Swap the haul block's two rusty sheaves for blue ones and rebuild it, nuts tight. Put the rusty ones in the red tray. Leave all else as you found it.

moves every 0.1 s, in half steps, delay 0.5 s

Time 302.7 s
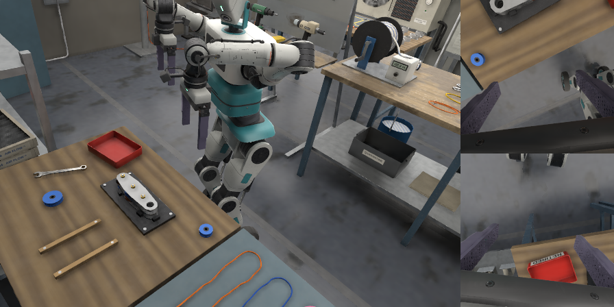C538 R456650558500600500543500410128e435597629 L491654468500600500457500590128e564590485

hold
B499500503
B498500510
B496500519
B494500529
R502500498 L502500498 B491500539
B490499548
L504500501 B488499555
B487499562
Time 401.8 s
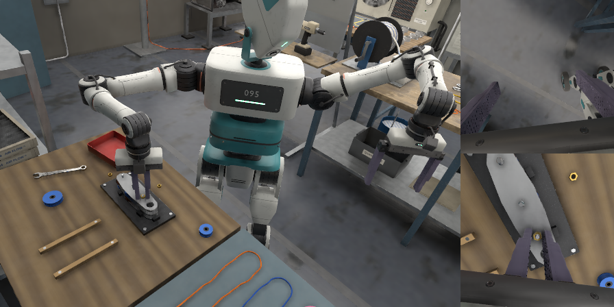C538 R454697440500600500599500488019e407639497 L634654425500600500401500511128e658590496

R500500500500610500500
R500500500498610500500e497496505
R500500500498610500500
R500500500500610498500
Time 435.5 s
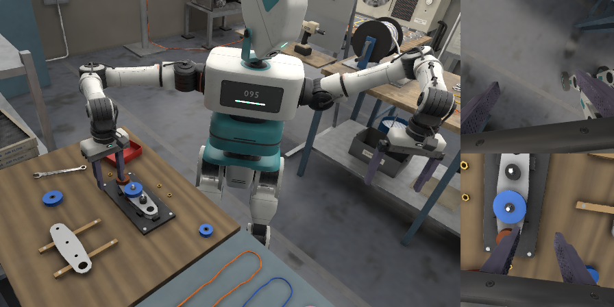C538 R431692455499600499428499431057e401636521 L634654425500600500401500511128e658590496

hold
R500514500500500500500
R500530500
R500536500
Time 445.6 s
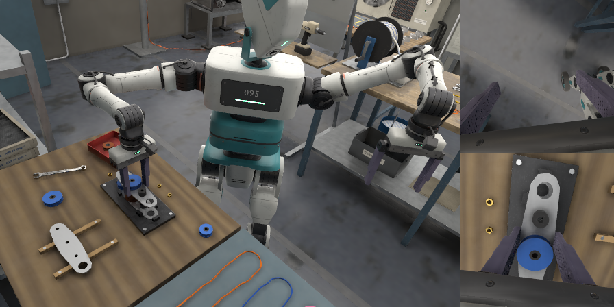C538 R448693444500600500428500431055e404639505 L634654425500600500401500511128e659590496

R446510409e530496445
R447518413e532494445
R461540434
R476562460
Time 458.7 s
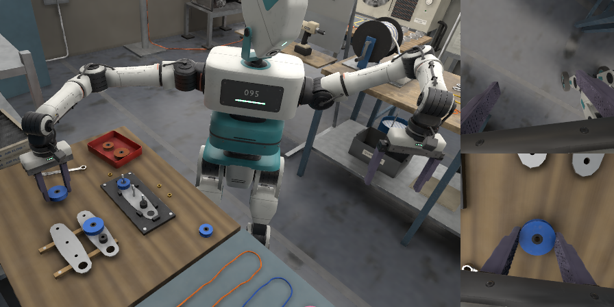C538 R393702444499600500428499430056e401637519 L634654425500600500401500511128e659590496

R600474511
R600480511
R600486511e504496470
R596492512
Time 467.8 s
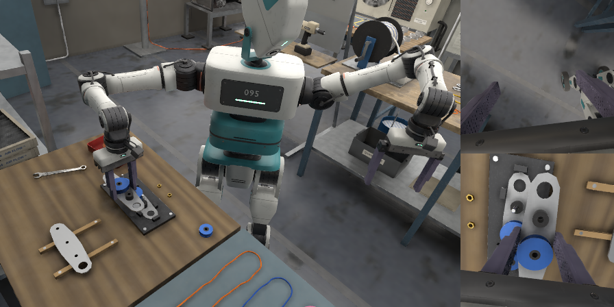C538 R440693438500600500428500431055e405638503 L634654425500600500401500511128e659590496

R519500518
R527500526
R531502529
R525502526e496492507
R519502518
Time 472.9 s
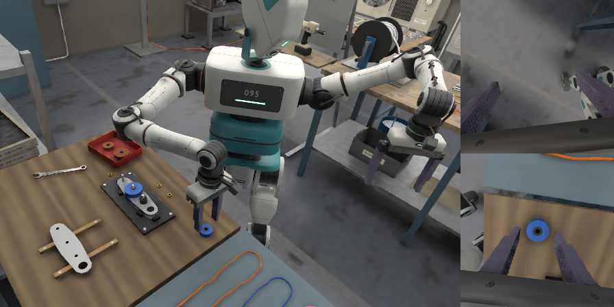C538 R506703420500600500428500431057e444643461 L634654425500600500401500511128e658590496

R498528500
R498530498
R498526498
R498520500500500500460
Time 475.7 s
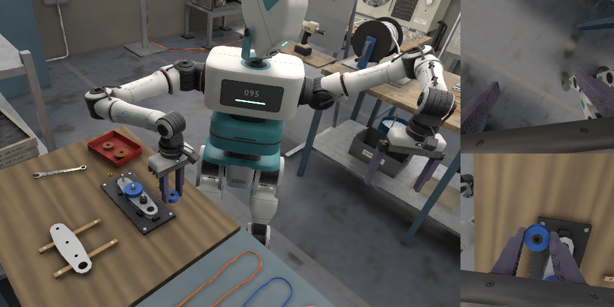C538 R473692440500600499428500430041e413639488 L634654425500600500401500511128e659590496

R412496551
R414496549
R430496542
R449498530
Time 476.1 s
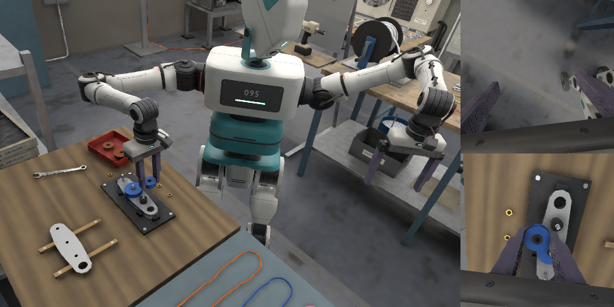C538 R453691451500600499428500430041e403637509 L634654425500600500401500511128e659590496

R472498515
hold
R500500500
R500500500
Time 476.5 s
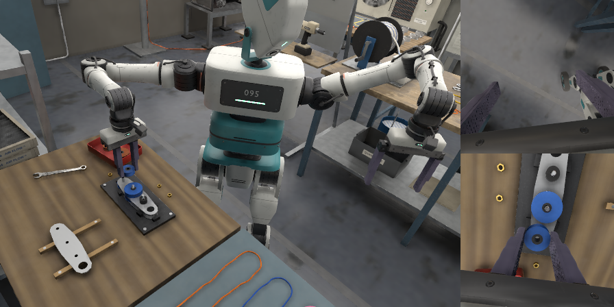C538 R433690464500600500428500430041e400633530 L634654425500600500401500511128e659590496

R500500498
R508506491
R516512483
R518514481
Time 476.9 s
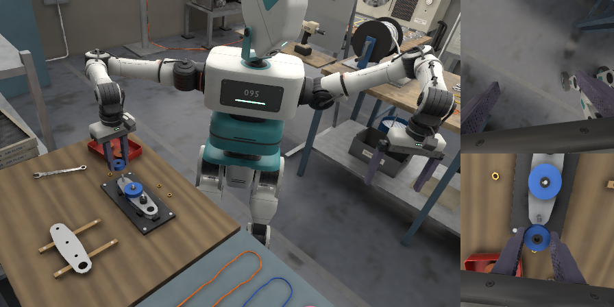C538 R430690466500600500428500430041e400632534 L634654425500600500401500511128e658590496

R515514485
R508516491
R503518497
R500518498
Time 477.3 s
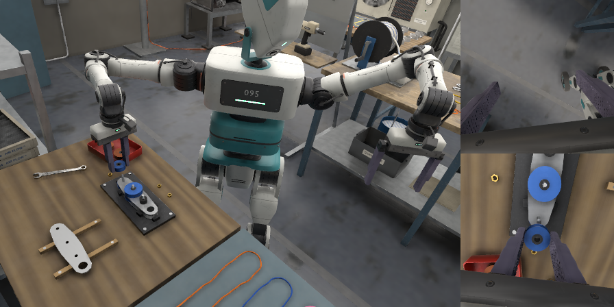C538 R431691464500600500428500431041e400633531 L634654425500600500401500511128e658590496

R500516500
R500516500
R500514500
R500508500
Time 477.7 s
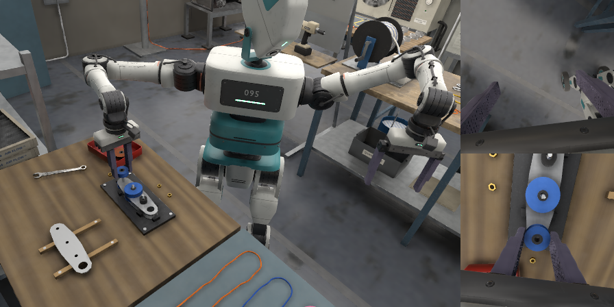C538 R433695461500600500428500431041e400634528 L634654425500600500401500511128e658590496

hold
hold
R500504500
R500500500
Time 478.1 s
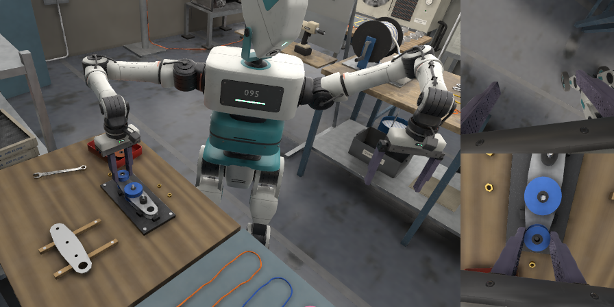C538 R433698461500600500428500431041e400635528 L635654425500600500401500511128e658590496

hold
R500502502
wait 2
R500502502
R500504502
hold
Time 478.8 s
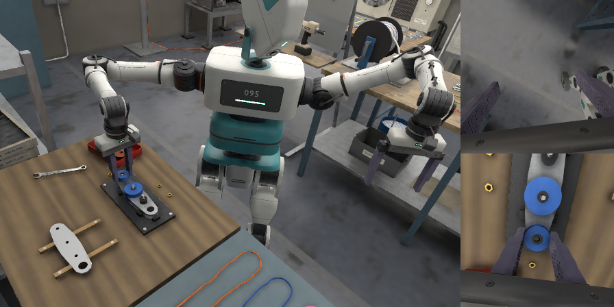C538 R433698461500600500428500431041e400635529 L634654425500600500401500511128e658590496

hold
hold
hold
R500510500
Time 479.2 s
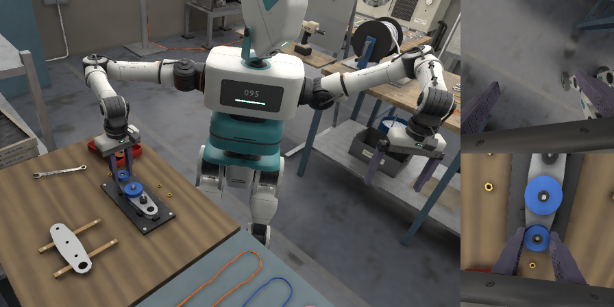C538 R433698462500600500428500430041e400634529 L634654425500600500401500511128e658590496

R500520500
R500520498
R500512498500500500516
R500506498
R500502500
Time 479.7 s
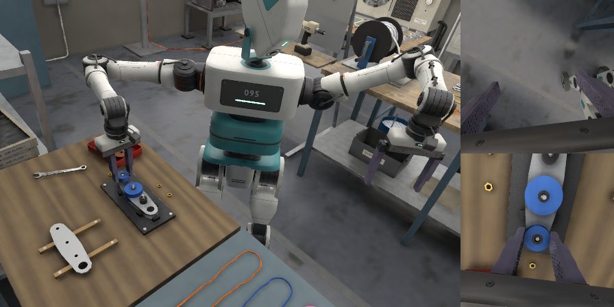C538 R433700462500600500428500431041e400635529 L634654425500600500401500511128e658590496

hold
hold
hold
hold
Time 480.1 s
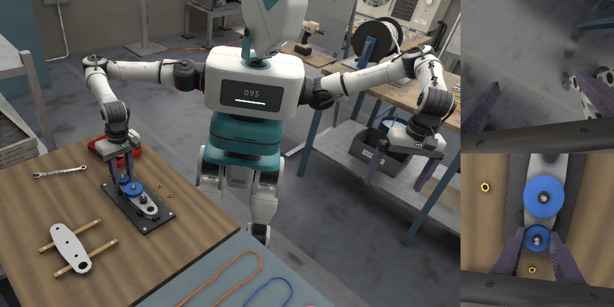C538 R433702462500600500428500431041e400635529 L634654425500600500401500511128e658590496

hold
R500486500
R500470500
R500460500
R498456498
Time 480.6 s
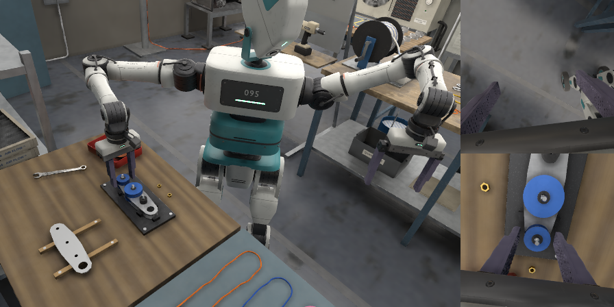C538 R433703462500600500428500431057e400635529 L634654425500600500401500511128e658590496

R493462476
R486476452500500500513e501504455
R477492426e505504438
R472504408
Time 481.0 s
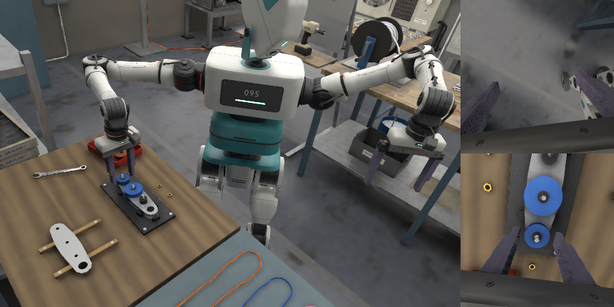C538 R433696462500600500428500431057e400634529 L634654425500600500401500511128e658590496

R472514402
R470518402
R468522401
R470524402
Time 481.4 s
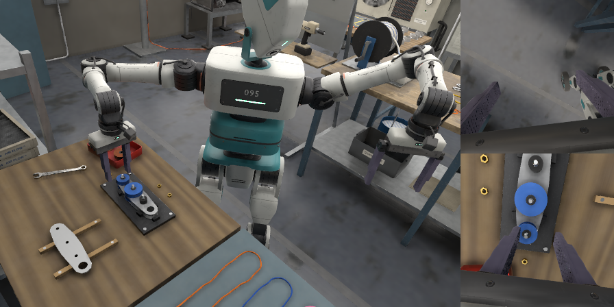C538 R429692449500600500428500431069e401635520 L634654425500600500401500511128e659590496

R469524404
R469524404
R469524404
R471522408
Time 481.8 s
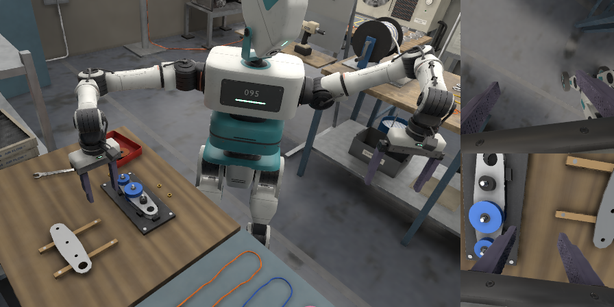C538 R423695430501600501428501431070e405638502 L634654425500600500401500511128e659590496

R476520421
R480516439
R487510465
R493504486
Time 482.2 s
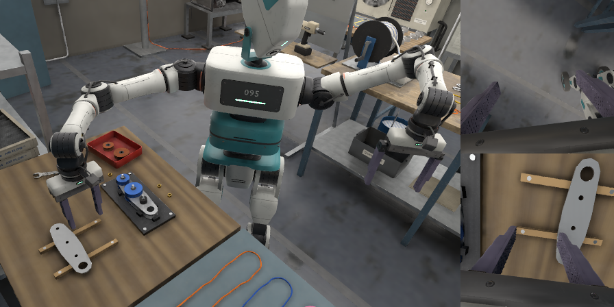C538 R416700407501600501428501431070e416640484 L634654425500600500401500511128e659590496

hold
hold
R498514498
R498526498
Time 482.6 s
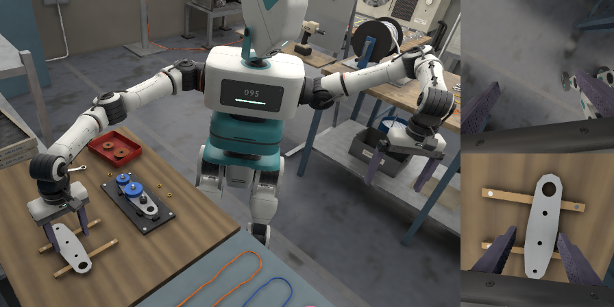C538 R413703397501600500428501431070e429638470 L634654425500600500401500511128e659590496

R500528498
R500522500500500500460
R500514500500500500460
R500506500500500500460
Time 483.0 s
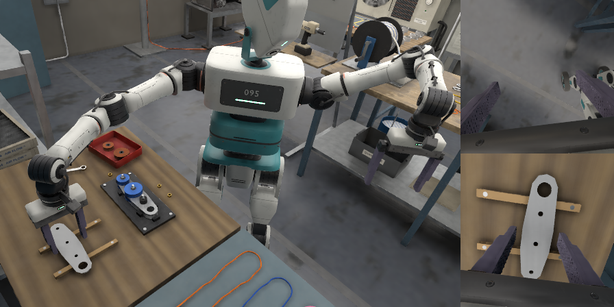C538 R412704396500600500428500431070e429639469 L634654425500600500401500511128e659590496

hold
hold
R498500500500500500460
R498500500500500500490
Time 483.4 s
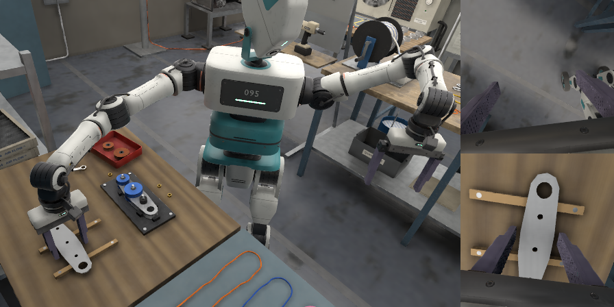C538 R412709396500600500428500431070e430641469 L634654425500600500401500511128e659590496

R500500500500500500490
R500500500500500500490
hold
hold
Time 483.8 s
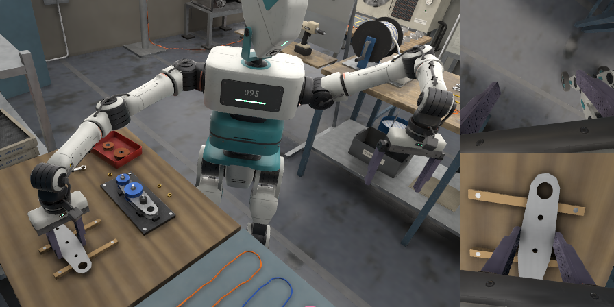C538 R412709396500600500428500431055e430641469 L634654425500600500401500511128e659590496

R500492500
R502482502
R511466515
R522456531
R533454554
R544456571
R551460578
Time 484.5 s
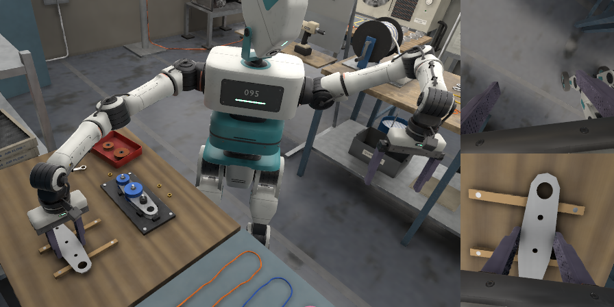C538 R413707396500600500428500431055e429640469 L634654425500600500401500511128e659590496

R553462579
R553472579
R554484581
R556492583e473492551
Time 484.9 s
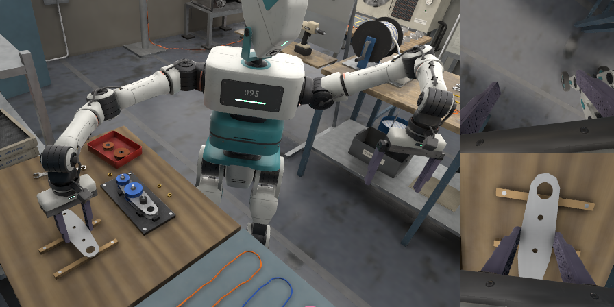C538 R419698407499600499428499431055e417639482 L634654425500600500401500511128e659590496

R554494581
R542504562
R526514540
R513512517
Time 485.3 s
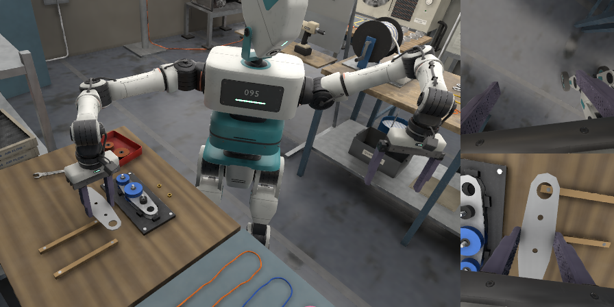C538 R433692426499600499428499431055e409638495 L634654425500600500401500511128e659590496

hold
R502500500
hold
R502500500
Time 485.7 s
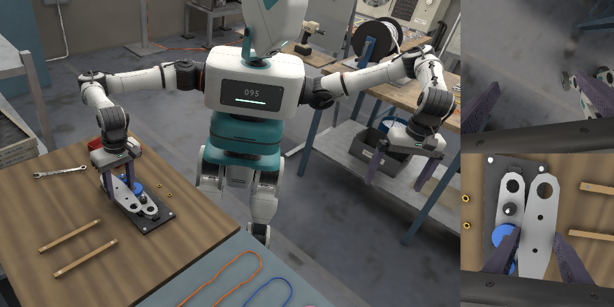C538 R440693437499600500428499431055e405638503 L634654425500600500401500511128e659590496

R509500508
R519502518
R525502526
R529502529
R525502526
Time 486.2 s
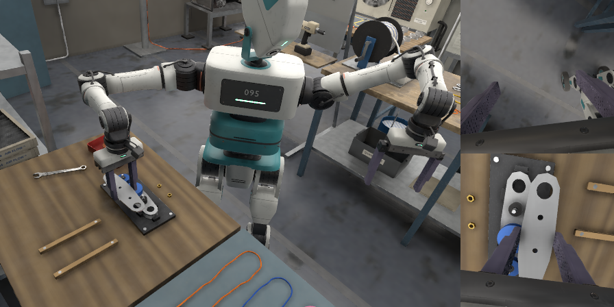C538 R441693438500600500428500431055e405638503 L634654425500600500401500511128e659590496

R521502519
R512508511
R503516503
R500518500
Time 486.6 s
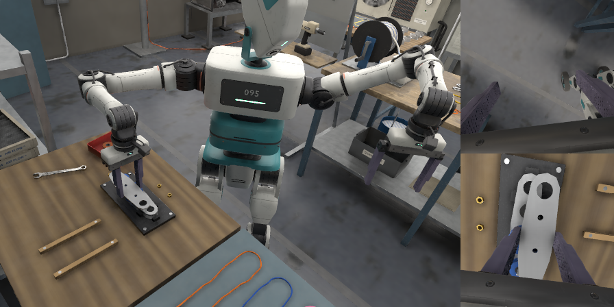C538 R446694443500600500428500430055e404638505 L634654425500600500401500511128e659590496

R500518500
R500516500
R500514500
R500508500
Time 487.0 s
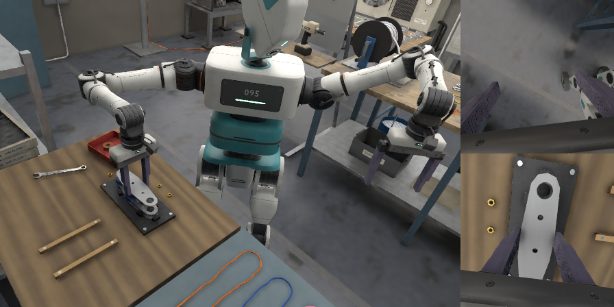C538 R449696446500600500428500431055e404639505 L634654425500600500401500511128e659590496

hold
hold
R500502500
R500500500
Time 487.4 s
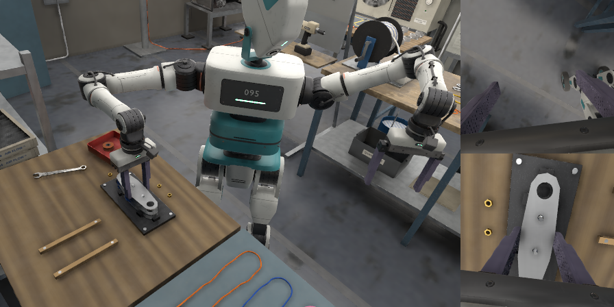C538 R449699446500600500428500430055e404639506 L634654425500600500401500511128e659590496

hold
R498500500
R498502500
R498502500
R498502500
R498502500
R500502500
hold
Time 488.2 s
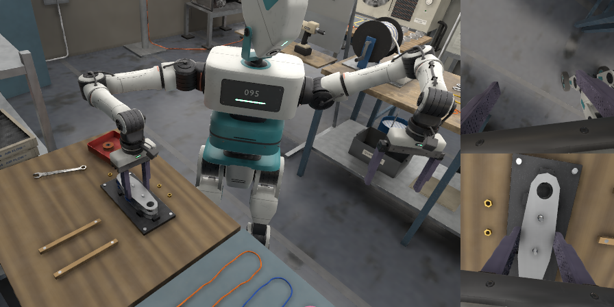C538 R449699446500600500428500430055e404640506 L634654425500600500401500511128e659590496

hold
R500502500500500500515
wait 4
R500502500
hold
hold
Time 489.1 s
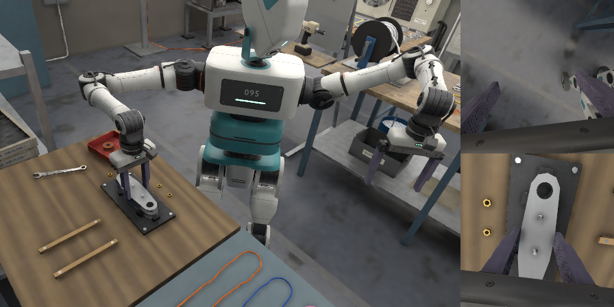C538 R448699446500600500428500431055e404640506 L634654425500600500401500511128e659590496

hold
R500488500
R500476500
R500468500
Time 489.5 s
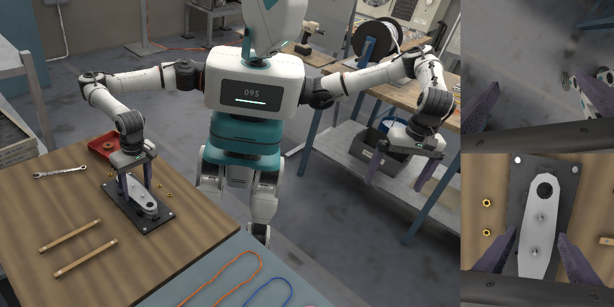C538 R448700446500600500428500431070e404640506 L634654425500600500401500511128e659590496

R500466500500492500500
R500478500500454500500
R500494500500412500500
R500500500500394500500
R500500500500390502500e500492498
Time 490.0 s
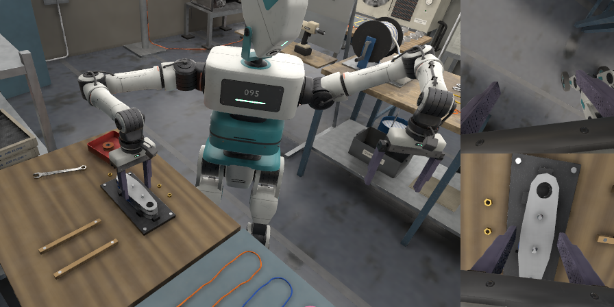C538 R448696446500600500428500431070e404639506 L634654425500600500401500511128e659590496

R500500500500390502500
R500500500500390500500
R500502500502390500500
R500500500500390500500
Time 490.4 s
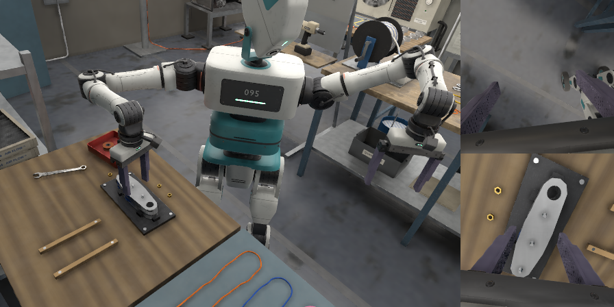C538 R448693446500600500465500406070e404638505 L634654425500600500401500511128e659590496

R500500500500390500500
R503500503500398500500
R524494511500430500500
R548490523500464502460
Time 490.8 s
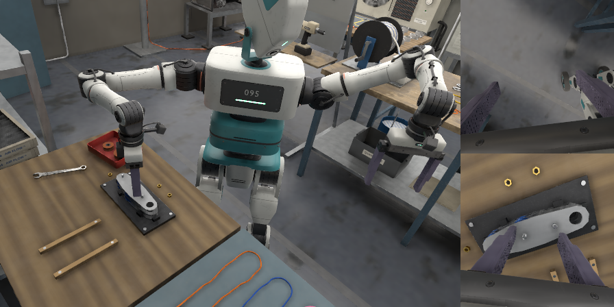C538 R448693446500600500555500417070e404638505 L634654425500600500401500511128e659590496

R571496531500480502460
R582508538500482500460
R576534537500482498500e514512470
R561554529500482498460e513516476
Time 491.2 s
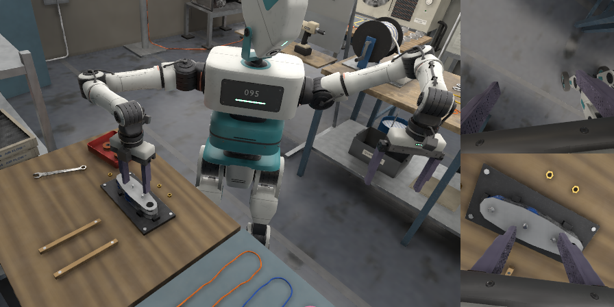C538 R449693446500600500595500469070e404638505 L634654425500600500401500511128e659590496

R541558519502482498476
R522550511502484498500
R509530504500490500500
R502510500
